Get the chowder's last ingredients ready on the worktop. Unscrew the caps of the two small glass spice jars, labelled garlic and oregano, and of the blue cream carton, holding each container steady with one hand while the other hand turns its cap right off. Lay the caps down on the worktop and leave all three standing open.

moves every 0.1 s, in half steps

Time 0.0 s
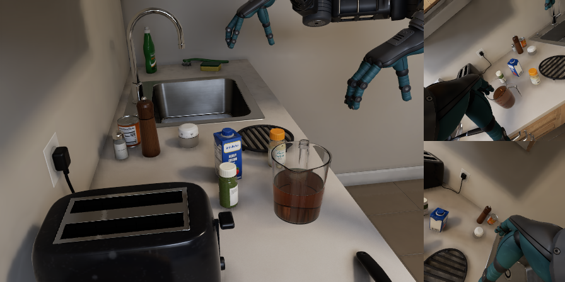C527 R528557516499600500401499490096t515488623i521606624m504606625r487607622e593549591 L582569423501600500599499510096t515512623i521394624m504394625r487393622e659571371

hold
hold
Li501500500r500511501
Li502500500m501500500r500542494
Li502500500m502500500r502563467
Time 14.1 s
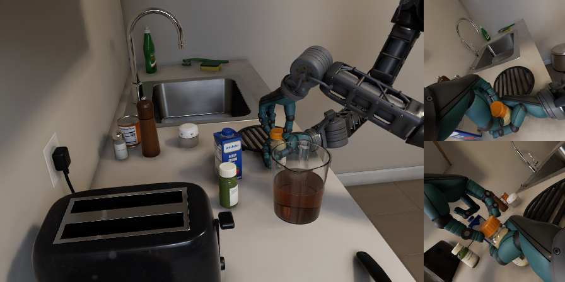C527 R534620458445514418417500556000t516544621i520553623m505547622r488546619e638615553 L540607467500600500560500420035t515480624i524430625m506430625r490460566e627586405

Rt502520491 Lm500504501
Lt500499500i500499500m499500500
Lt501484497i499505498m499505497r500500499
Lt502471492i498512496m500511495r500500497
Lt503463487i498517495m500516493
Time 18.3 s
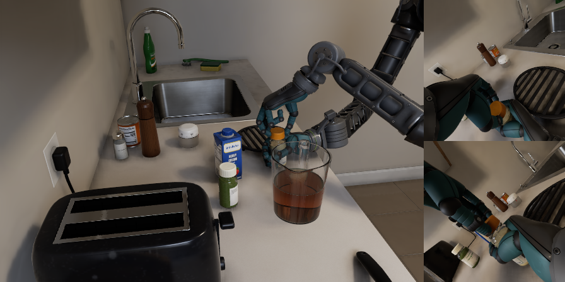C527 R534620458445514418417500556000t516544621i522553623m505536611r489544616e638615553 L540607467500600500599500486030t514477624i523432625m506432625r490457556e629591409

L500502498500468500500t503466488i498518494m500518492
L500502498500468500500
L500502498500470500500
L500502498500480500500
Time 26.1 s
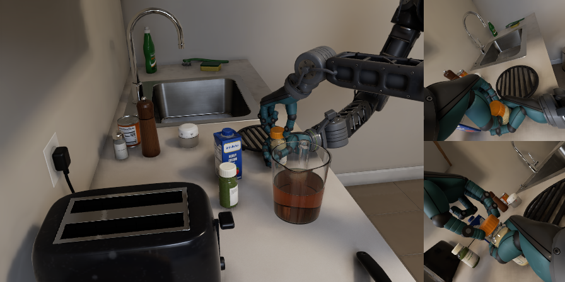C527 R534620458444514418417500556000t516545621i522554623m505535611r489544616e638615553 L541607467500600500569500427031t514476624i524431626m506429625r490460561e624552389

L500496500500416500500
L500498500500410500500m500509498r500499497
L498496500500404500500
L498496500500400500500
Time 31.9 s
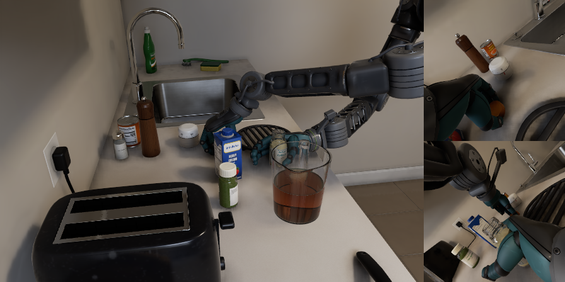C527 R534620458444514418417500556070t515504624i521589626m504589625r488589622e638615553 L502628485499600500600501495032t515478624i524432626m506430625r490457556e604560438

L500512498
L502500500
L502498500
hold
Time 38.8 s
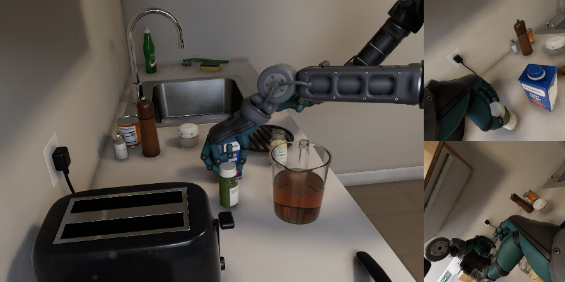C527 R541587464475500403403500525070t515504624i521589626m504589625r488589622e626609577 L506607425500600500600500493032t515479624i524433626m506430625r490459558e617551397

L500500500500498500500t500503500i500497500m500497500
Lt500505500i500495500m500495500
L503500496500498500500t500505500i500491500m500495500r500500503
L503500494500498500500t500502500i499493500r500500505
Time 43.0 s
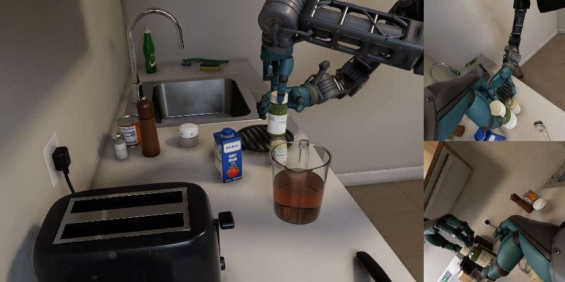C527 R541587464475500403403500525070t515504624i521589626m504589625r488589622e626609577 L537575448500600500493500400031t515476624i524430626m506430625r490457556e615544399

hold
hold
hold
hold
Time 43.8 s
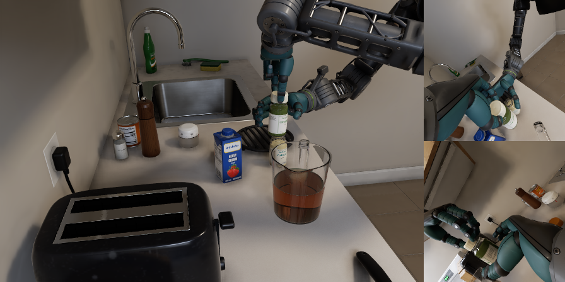C527 R537587452476500403403499524070t515504624i521589626m504589625r488589622e623608567 L537575448500600500493501400031t515476624i524430626m506430625r490457556e615544399

R480500429e489486427
R484500440e493486436 Li498511497m501509497
R488500451e490484454
R490500464e485482469
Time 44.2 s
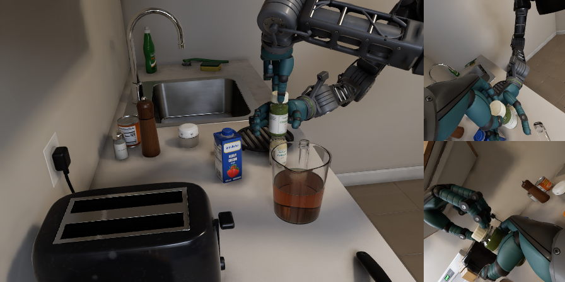C527 R534587441476500403403500524070t515504624i521589626m504589625r488589622e621605553 L537574448500600501493501400031t515476624i524431626m507430625r490457556e615544399

R493500481e488486486
R497500493e495494495
Re498500500
hold
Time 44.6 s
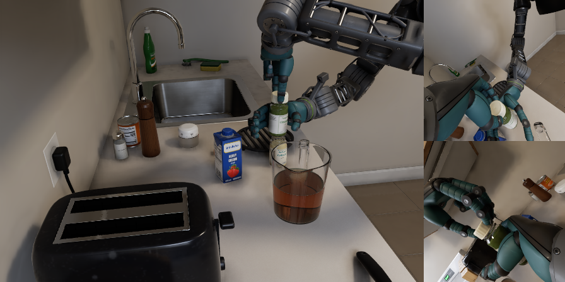C527 R533587438476500403403500524070t515504624i521589626m504589625r488589622e620604551 L537575448500600501493501400031t515477624i524431626m507430625r490457556e615544399

Rt500506500i500497499m500495500r500496500
Re495496503
Rt500506500i500496500m500495500r500496500
Rt500505500i500494500m500495500r500495500e491494506
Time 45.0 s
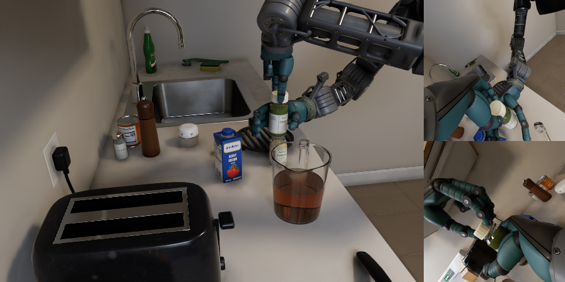C527 R533587438476500403403500524059t515510624i521585625m504584625r488585622e619603552 L537574448500600501493501400031t515477624i524431626m507430625r490457556e615544399

Rt500504500i500494500m500495500e490494508
Rt500504500i500495500m500495500r500495500
Rt500504500i500495500m500495500r500495500
Rt500504500i500495500m500496500r500495500
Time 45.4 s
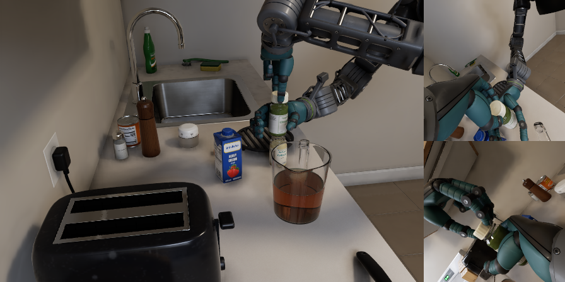C527 R533587439476500403403500524047t515515624i521578625m504577625r488579622e618602553 L537575448500600501493501400031t515477624i524431626m507430625r490457556e615544399

Rt500504500i500495500m500496500r500495500
Rt500504500i500496500m500496500r500495500
Rt500504500i500496500m500496500r500494500
Rt500504500i500496500m500496500r499494500
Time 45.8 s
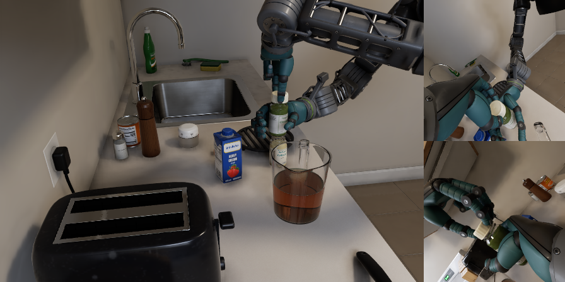C527 R533587439476500403403500524037t515520624i521572625m504573625r488572622e618602553 L537575448500600501493501400031t515477624i524431626m507430625r490457556e615544399

Rt500504500i500496500m500496500r499494500
Rt500504500i500496500m500496500r500494500
Rt500504500i500496500m500496500r500494500
Rt500504500i500496500m500496500r500494500
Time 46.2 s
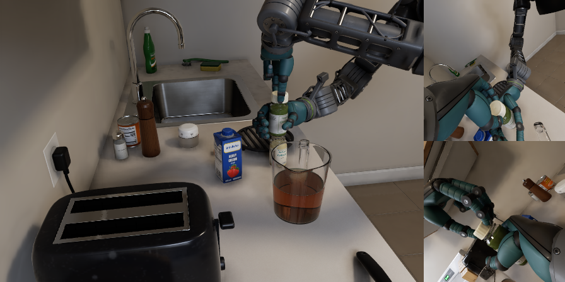C527 R533587438476500403403500524027t515525624i521567625m504567625r487564622e618602553 L537575448500600501493501400031t515477624i524431626m507430625r490457556e615544399

Rt500504500i500496500m500496500r500494500
Rt500504500i500496500m500496500r500494500
Rt500504500i500496500m500496500r500494500
Rt500504500i500496500m500496500r500494499
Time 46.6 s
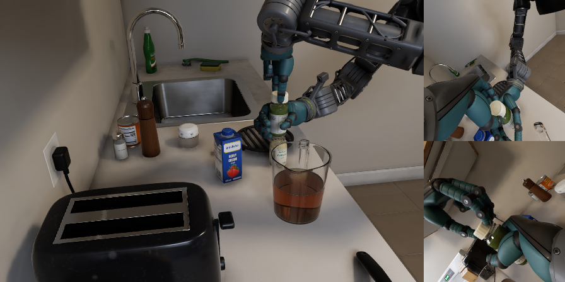C527 R533587438476500403403500524018t515529624i521562625m504562625r487557622e618602553 L537575448500600501493501400031t515477624i524431626m507430625r490457556e615544399

Rt500504500i500496500m500496500r500494499
Rt500504500i500496500m500496500r500495500 Lt503480495
Rt500505500i500496500m500496500
Rt500499500i500495500m500496500
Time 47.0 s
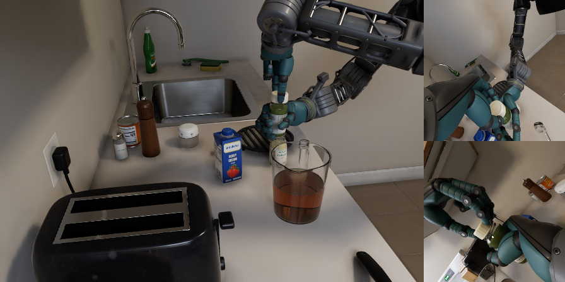C527 R533587438476500403403500524009t515533624i521557625m504557625r487551622e618603553 L537574448500600501493501400031t515477624i524431626m507430625r490457556e615544399

Ri500495500m500495500
Rt500499500i500501500m500495500
Ri500502500m500495500
Rt501510497i500495498m500499499r500498499 Lt503476493i498513496m499511497
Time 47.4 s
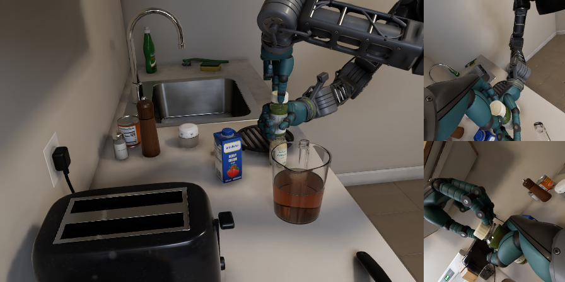C527 R533587438476500403403500524007t515532624i521557625m504552625r487551622e618602553 L537575448500600501493501400031t515477624i524431626m507430625r490457556e615544399

Rt502523492i499486495m500497497r501497498 Lt504466487i498518494m499516494
Rt504533485i499480491m501494495r501495498 Lt504465486i498519494
Ri499483492r501495498 Lt504464486i497520494m500517494
Rt503524488
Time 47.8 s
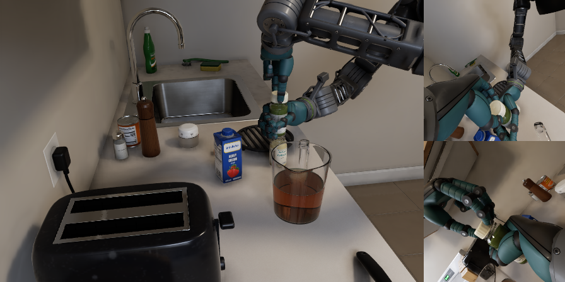C527 R533587438476500403403500524000t515542621i518551623m505548622r488547620e618602553 L537575448500600501493501400030t515476624i524431625m506430625r490457556e615544399

Ri501483492
hold
hold
L500500500500486500500
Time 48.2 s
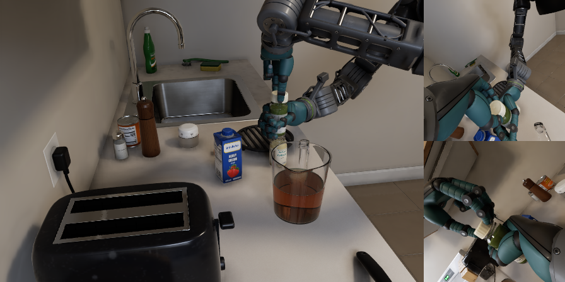C527 R533587438476500403403500524000t516542621i522550623m505548621r488546620e618602553 L537574449500600501493501400030t515476624i523430626m507430625r490457556e615544399

L500500500500472500500
L500498498500464500500
L500498498500462500500
L498498500500462500500t509465486m498519492
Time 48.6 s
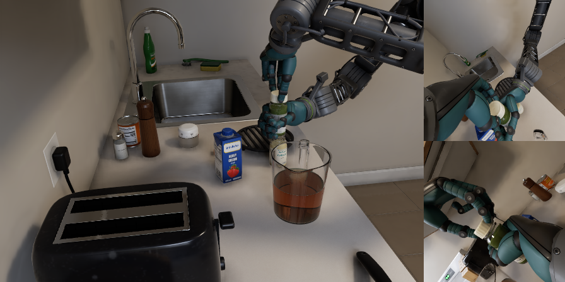C527 R533587438477500403403500523000t516542621i522550624m505548621r488546620e617602553 L538574449500600501518501402030t509475624i524432625m507429626r490457556e619545394

Rt503522490 L498500500500464500500t512465486
L498500500500476500500
Lt516464486m499520492
hold
hold
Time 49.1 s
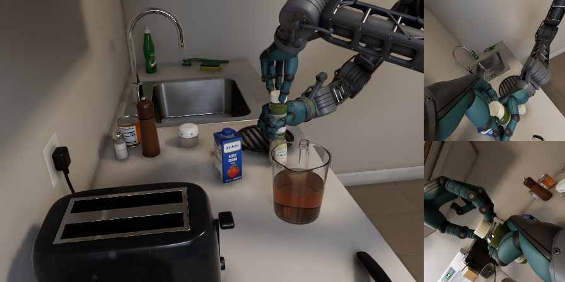C527 R533587438478500403403500522000t516542621i522550624m505548621r488546620e617602553 L538574449500600501530501405029t508475624i524432625m507429626r490457556e622546390

L498500498498484500500t517464485
L498500500498468500500e518492481
L498500500498460500500t518463485
Ri497482491m500496499r500498499 L498500498500460500500
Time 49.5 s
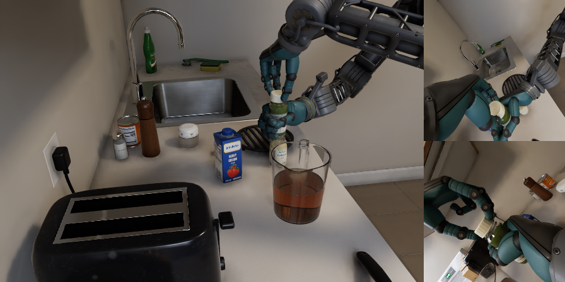C527 R533587438478500403403500522000t516543620i522550624m505548621r488546620e617601553 L538574449500600501545501410030t512476624i524431626m506429625r490457556e624545388

L498500498500462500500
L500500500500464500500
Rt504522490i498480490 L500500500498474500500
Lt517463485i497520493
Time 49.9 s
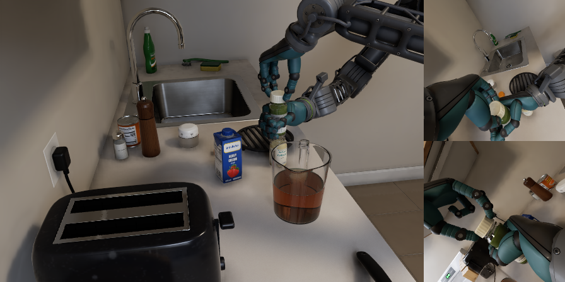C527 R533587438478500403403500522000t515543621i521550624m505547622r488545619e618602553 L537574449500600501563501422030t511476624i524432625m507429625r490457556e627544385

hold
hold
L498500498500478500500e508488491
L498500500500458500500
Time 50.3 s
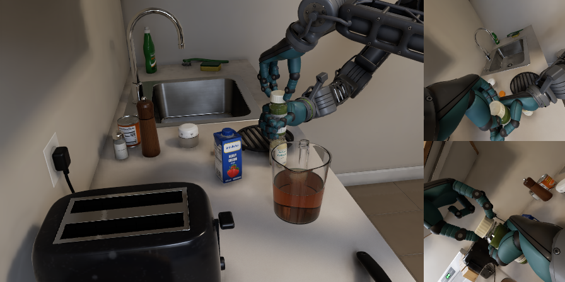C527 R533587438477500403403500523000t515543621i521550624m505547622r488545619e618602553 L537574449500600501564501423030t511476624i525432625m507429625r490457556e627543384

L500500498500448500500t518463484i496520493
L500500500500446498500
L500500502498448498500t506464485i497522493m499516494
L501500504498452498500t498465487m500514495
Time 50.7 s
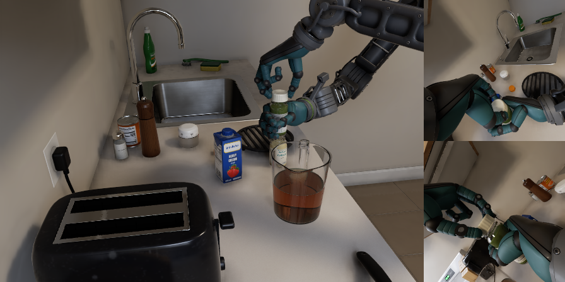C527 R533587439476500403403499524000t516542621i521550624m505547622r488545619e618603553 L537574449500600501589501454028t529475624i523430625m505434624r490457556e629541383

L501500504500470500500t495466487m500512495
Lt494466487
hold
Lt494465487m501513495
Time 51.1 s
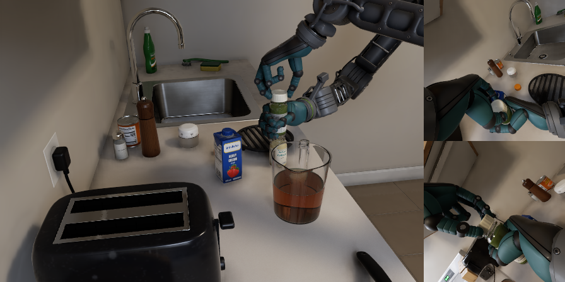C527 R533587439476500403403500524000t516542621i521550624m505547622r488545619e618603553 L537574449499600501594501466028t526475624i523430626m505434625r490457556e629540383

L502500500500494498500t493468489i498520494m501512496
L504502501500462498500t492473491i498517495m501509496
L504502501498428498500t493476493i498515496m501508497e483478517
L502502502498410498500t496479494i499514497m501508497
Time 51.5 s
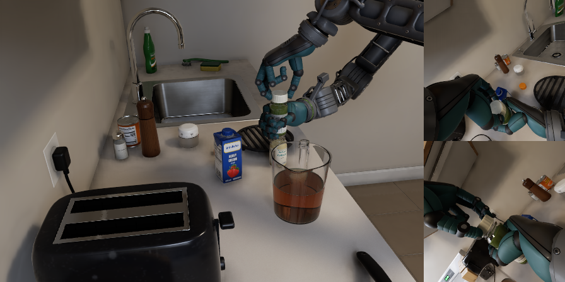C527 R533588438476500403403500524000t515542621i521550624m505547622r488544619e618603553 L537574449500600500599500490030t517476624i523430625m506430625r490457556e628538384

L502500500500406498500t500481495i499513497
L502500500502404498500t501482495i498512497m500509497
Rt504522490i498480489r500500501 L502502500500404498500t501486497i498510498m500507498e451486560
L502502502500406498500
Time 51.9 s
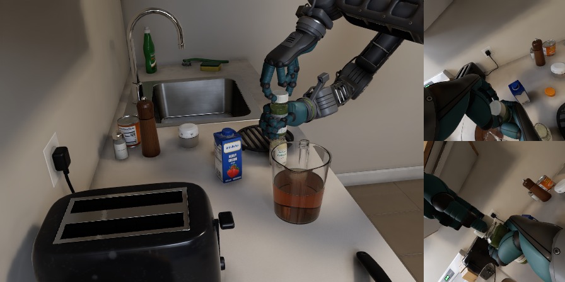C527 R533587438476500403403499524000t515542621i521550624m505547622r488545619e618603553 L538574449500600501589500546031t515476624i524430626m506430626r490457556e619535393

L504502503500406498500e450486574
Rr501497499 L504504503500406498500e458468576
L503504505499412496500e466452577
L504502503498442498500
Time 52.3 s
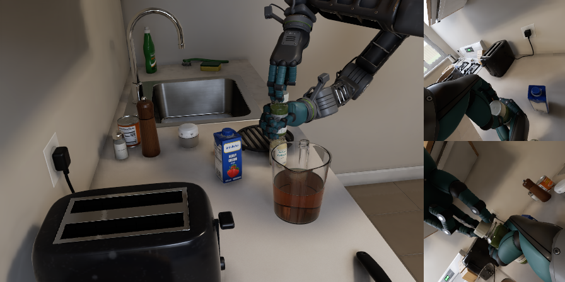C527 R533588439476499403403499524000t515542621i521550624m505547622r488545620e619603553 L538574449499600500542500591031t515477625i524430626m506430626r490457556e611529408

L504502503500476498500
hold
hold
L500504502t500489497i499508498m500505498e502488502
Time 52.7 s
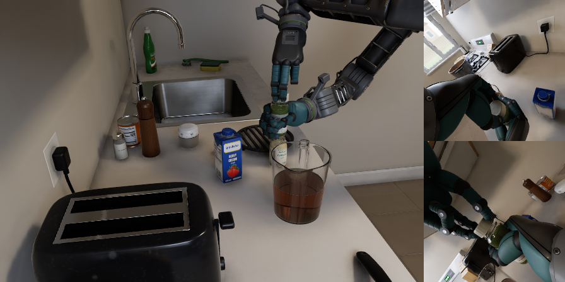C527 R534587438476499403403499524000t515542621i521550624m505547622r488545620e619603552 L538574449499600500524501597032t516477625i524430626m507430626r490457556e610528411

L498504500t500496499i500503499m500502499e502486502
Rt505522491i498479489 L498504500502502498500t500501500i500499500m500499500e502490500
L498504500502510498500t500503500i500496500m500497500
L500504500500542498500t500505500i499495500m500495500
